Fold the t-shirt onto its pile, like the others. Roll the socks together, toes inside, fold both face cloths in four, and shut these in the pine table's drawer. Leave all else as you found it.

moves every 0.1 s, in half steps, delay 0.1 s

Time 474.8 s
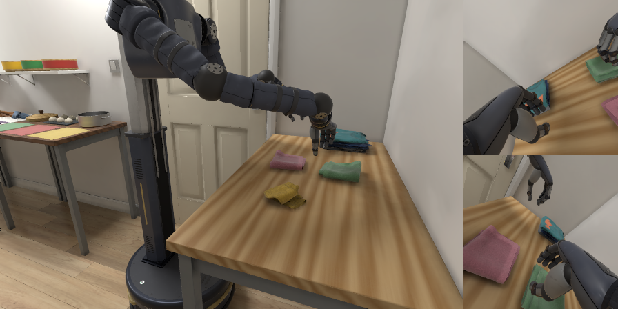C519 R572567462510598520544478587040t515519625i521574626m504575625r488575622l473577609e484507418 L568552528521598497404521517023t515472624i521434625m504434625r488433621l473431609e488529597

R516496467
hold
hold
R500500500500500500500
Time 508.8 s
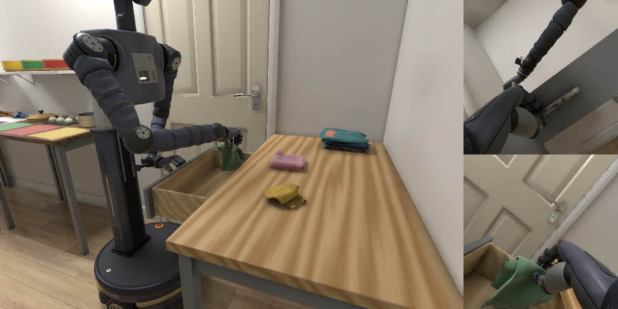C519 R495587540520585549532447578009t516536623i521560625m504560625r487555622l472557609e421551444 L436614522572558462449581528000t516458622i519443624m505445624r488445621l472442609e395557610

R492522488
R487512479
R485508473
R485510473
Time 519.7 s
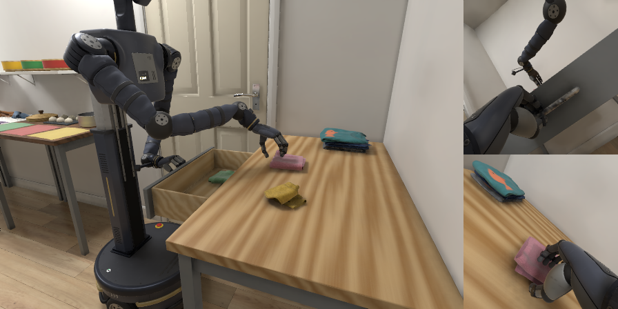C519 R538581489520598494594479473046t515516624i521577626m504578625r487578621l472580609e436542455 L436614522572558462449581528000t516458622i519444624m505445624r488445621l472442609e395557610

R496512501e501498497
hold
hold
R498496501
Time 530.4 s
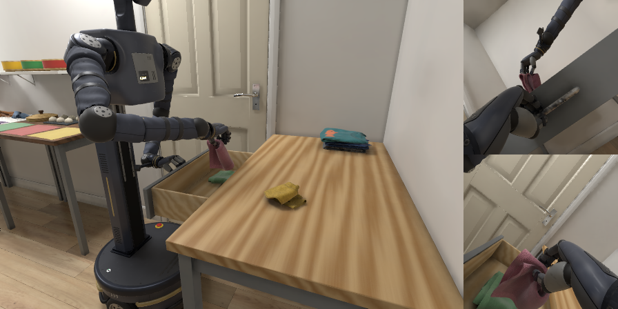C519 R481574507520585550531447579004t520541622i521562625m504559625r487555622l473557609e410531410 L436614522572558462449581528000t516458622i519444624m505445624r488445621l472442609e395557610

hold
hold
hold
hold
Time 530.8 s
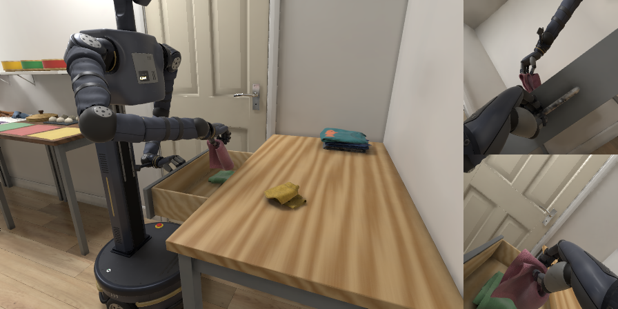C519 R482574507520585550531447579004t520541622i521562625m504559625r487555622l473557609e410531410 L436614522572558462449581528000t516458622i519444624m505445624r488445621l472442609e395557610

hold
hold
hold
hold
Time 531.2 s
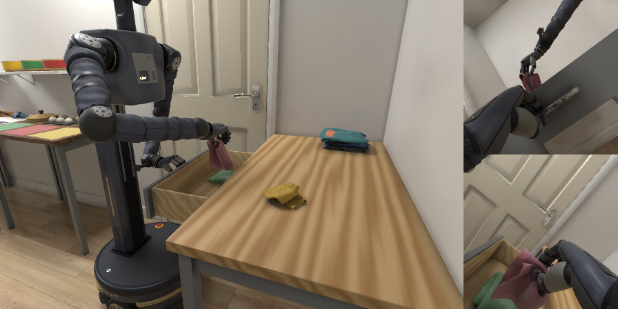C519 R482574507520585550531447579004t520541622i521562625m504559625r487555622l473557609e410531410 L436614522572558462449581528000t516458622i519444624m505445624r488445621l472442609e395557610

hold
hold
hold
hold
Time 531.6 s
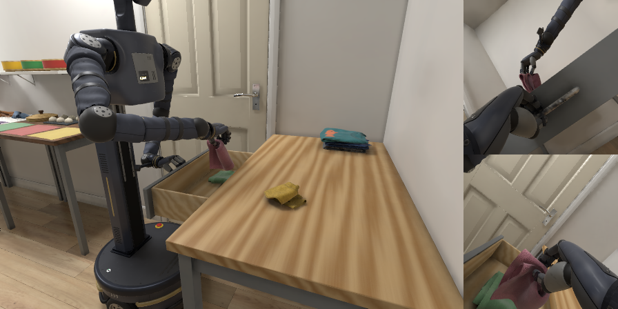C519 R482574507520585550531447579004t520541622i521562625m504559625r487555622l473557609e410531410 L436614522572558462449581528000t516458622i519444624m505445624r488445621l472442609e395557610

hold
hold
R495514497
R494530495
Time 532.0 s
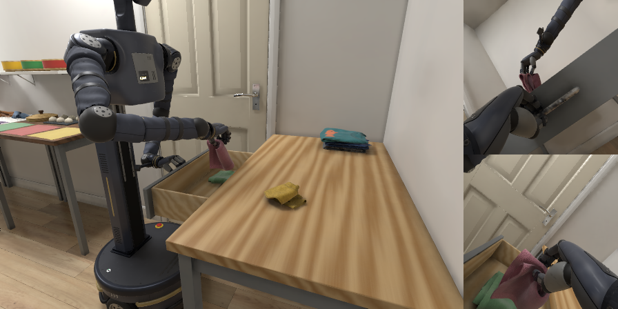C519 R482574507520584550531447579004t520541622i521562625m504559625r487555622l473557609e410531410 L436614522572558462449581528000t516458622i519444624m505445624r488445621l472442609e395557610

R494536495
R494536494e492514507
R496534493e492512507
R496534493498502501500e488518510
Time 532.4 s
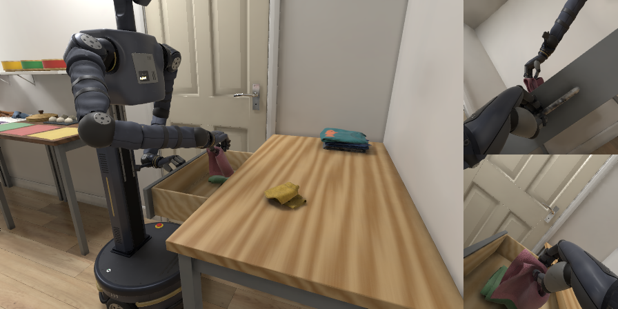C519 R481583505520584550531446579004t520541622i521562625m504559625r487555622l473557609e408535412 L436614522572558462449581528000t516458622i519444624m505445624r488445621l472442609e395557610

R493532492e486520510
R493530490e488516508
R493528492
R493524490
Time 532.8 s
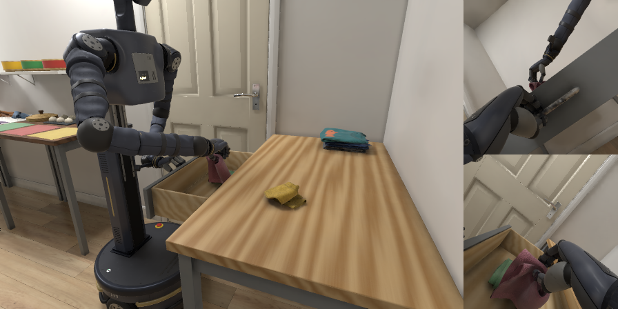C519 R480590503520585549532447579004t520541622i521562625m504559625r487555622l473557609e405539414 L436614522572558462449581528000t516458622i519444624m505445624r488445621l472442609e395557610

R491518484
R487512479497500499500
R487508477
R489508476
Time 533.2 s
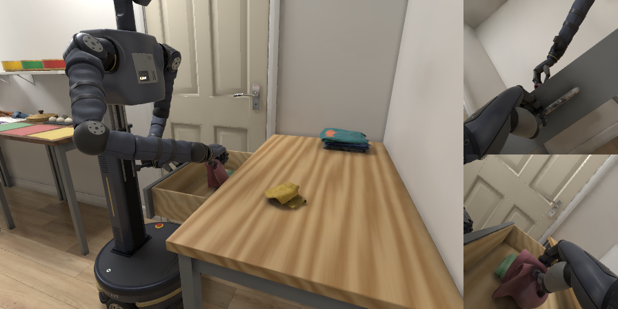C519 R478594499520585548532448579004t520541622i521562625m504559624r487555622l473557609e402541414 L436614522572558462449581528000t516458622i519444624m505445624r488445621l472442609e395557610

R489508476498498501500
R489508478
R489510478496500501500
R488512481
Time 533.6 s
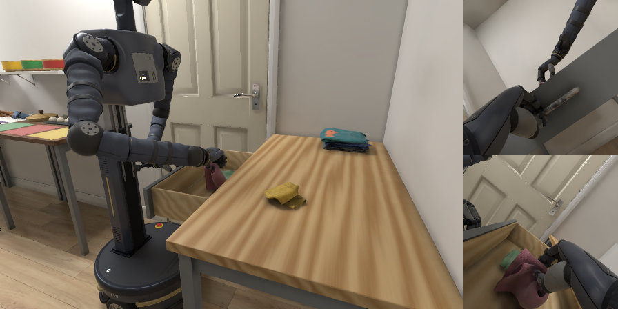C519 R477596494519586547532449580004t520541622i521562625m504559624r487555622l473557609e399541413 L436614522572558462449581528000t516458622i519444624m505445624r488445621l472442609e395557610

R490512482496500501500
R490514482496500501500
R490514482494500502500
R491512484
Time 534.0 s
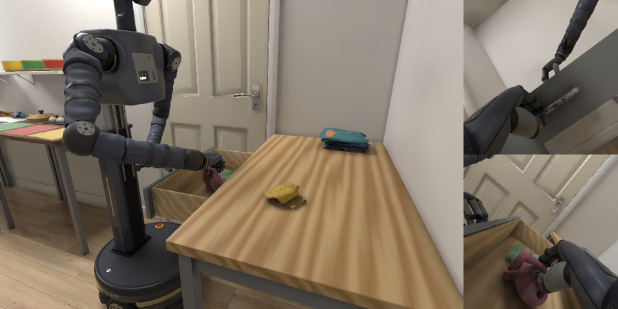C519 R475600489518588545533452581004t520541622i521562625m504559624r487555622l473557609e397541412 L436614522572558462449581528000t516458622i519444624m505445624r488445621l472442609e395557610

R493506490498500501500
hold
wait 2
R498498501
hold
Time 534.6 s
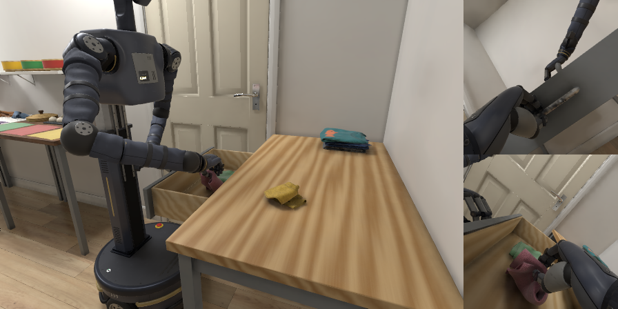C519 R474601487518588543533453582004t520541622i521561625m504559624r487555622l473557609e396541411 L436614522572558462449581528000t516458622i519444624m505445624r488445621l472442609e395557610

hold
R494506495498500501500
R492514488494500502500e502492493
R491518484492500502500
R490516482494500502500
R490516482494500502500
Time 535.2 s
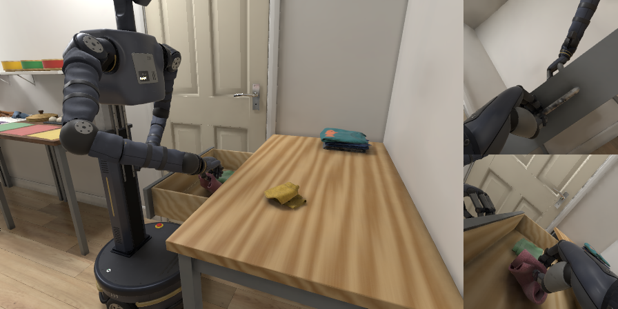C519 R473604485517590540534456583004t520541622i521561625m504559624r487555622l473557609e396539410 L436614522572558462449581528000t516458622i519444624m505445624r488445621l472442609e395557610

R491518484492498502500
R491518484492498502500
R491518484494500502500m500496499
R491518486494500502500
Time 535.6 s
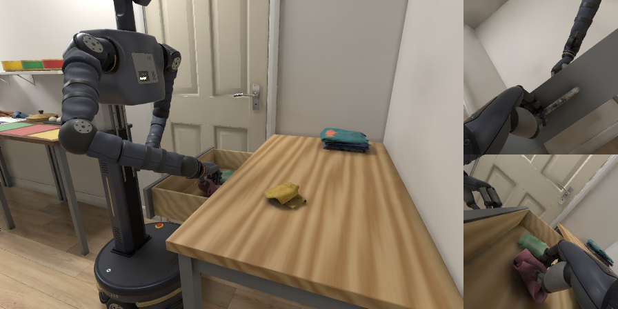C519 R471608481515592536534461586004t520541622i521561625m504559624r487555622l473557609e395539410 L436614522572558462449581528000t516458622i519444624m505445624r488445621l472442609e395557610

R492516488492500502500
R493516490492500502500i500489497
R495516489492500502500t497513495
R493516490494500502500
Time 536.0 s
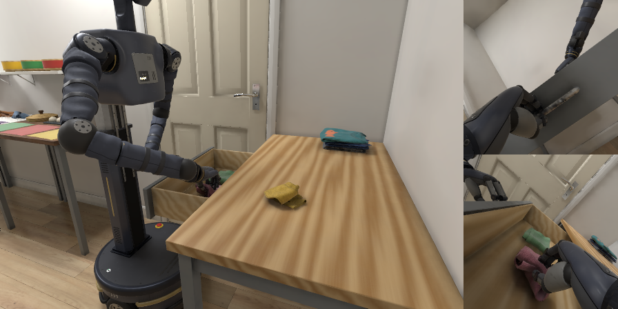C519 R470613478513594532535466587004t520540622i521561625m504558625r487555622l473557609e395539410 L436614522572558462449581528000t516458622i519444624m505445624r488445621l472442609e395557610

R493514490494500502500t498514495m500496499r500499500l500499500
R493516490492500502500i499489496
R495516491492500502500
R496510495t497515494i500488496m501496498r500499500l500499500
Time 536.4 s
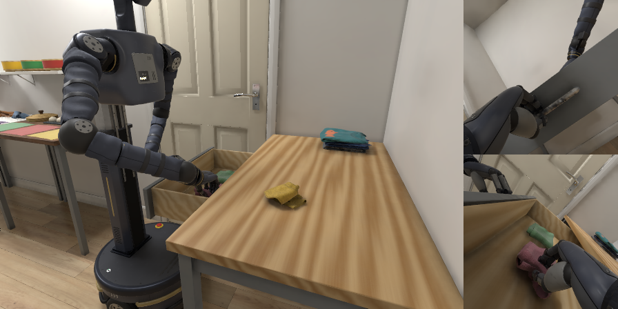C519 R469617475511596527536471589004t520540623i521561625m504558625r487555622l473557609e396539410 L436614522572558462449581528000t516458622i519444624m505445624r488445621l472442609e395557610

hold
hold
R497502503496500501500
R497506505494500502500t497511496i499491497m500497499r500501500l500501500e514492498
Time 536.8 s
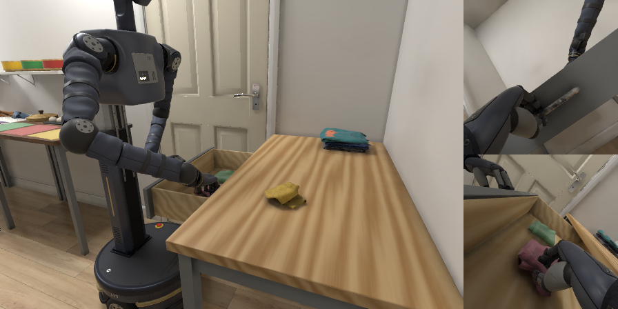C519 R469618474510596525536473589004t520540623i521560625m504558625r487554622l473556609e396539410 L436614522572558462449581528000t516458622i519444624m505445624r488445621l472442609e395557610

R499508504494500502500t496501499i499497499m500502500r500505500l499506500
R497508505494500502500t495493501i500502500m500505501r500508500l500507500
R498504507496500501500t495488501i500506500m500509501r500512500l501508500
Rt495491501i500504500m500507501r500509500l500506500
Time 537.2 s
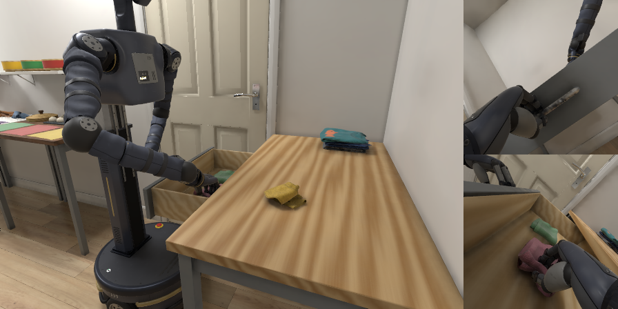C519 R469620475509597521536477590008t519537624i521561625m504558624r487558621l472560609e399538410 L436614522572558462449581528000t516458622i519444624m505445624r488445621l472442609e395557610

R499502504498500501500t496488500i500508500m500511501r501511500l500508500
R499502504t499496500l499505500
R499502504498500501500t501495500i500510500m499512501r501510500l500507500
R497502505i500508500m499509501r500508500
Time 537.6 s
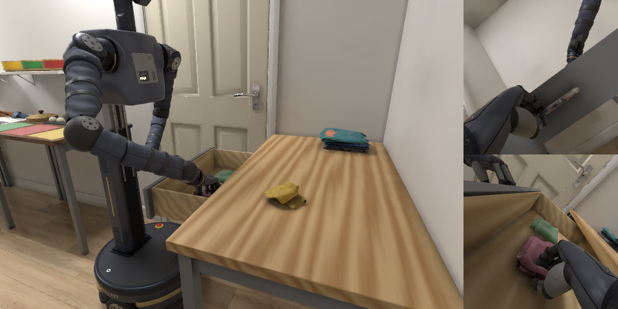C519 R469620475509598520536478591028t514525624i521568625m504568625r488570621l473569609e400537410 L436614522572558462449581528000t516458622i519444624m505445624r488445621l472442609e395557610

R497500505498500501500t501496500i500509500m499510501r500508500l500506500
R499500504t500495500i500507500m500509500r500507500l500505500
R499500504499500503500t500495500i500506500m500508500r500501500l500505500
R499500504t500494500i500507500m501508500r499500500l500505500
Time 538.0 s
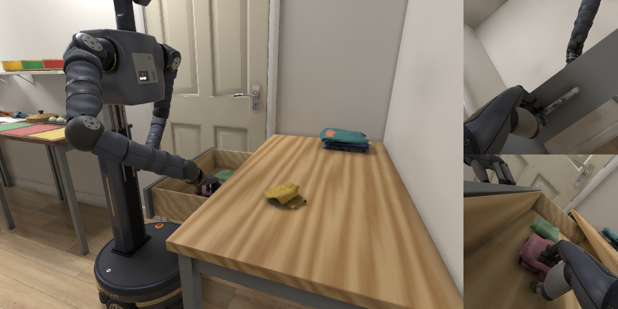C519 R469620476508598519537479591041t515521624i521578625m503578625r488579621l473575609e400537410 L436614522572558462449581528000t516458622i519444624m505445624r488445621l472442609e395557610

R501498502498500501500i500505500l500504500
R499498503t500496500i500505500m500504500r499501500l500504500
R499490503t500497500i500502500
R498480501498502501500t500497500i500502500r500502501l500503500
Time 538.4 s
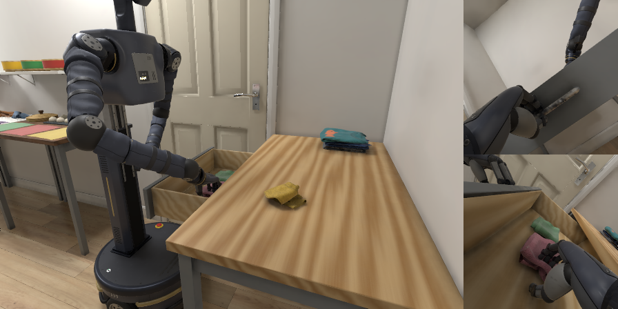C519 R469620476507598518537480591054t515516624i521584625m504585625r487580621l473581609e401537410 L436614522572558462449581528000t516458622i519444624m505445624r488445621l472442609e395557610

R497476499i500499500m500500501
R497474499499502498500t500497500m500498500r500503500l500503500
R496464499502508499500i500498500m500497500
R497452497500512500500t500496500i500500501m500499500r500503500l500503500e496464474
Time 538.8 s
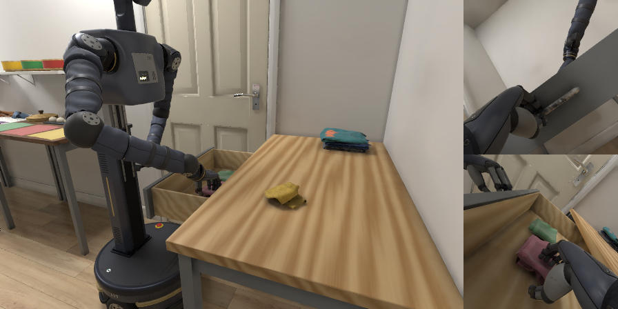C519 R469615476507598518538481590057t515513624i521584625m504585625r487582622l473584609e401534408 L436614522572558462449581528000t516458622i519444624m505445624r488445621l472442609e395557610

R499446496500514500500e497458471
R499448496500516500500t500497500i500502500m500502500r500503500e496460474
R497448497500516500500l500501500
R497446497500514500500t500497500i500503499m500503500r500503500l500502500
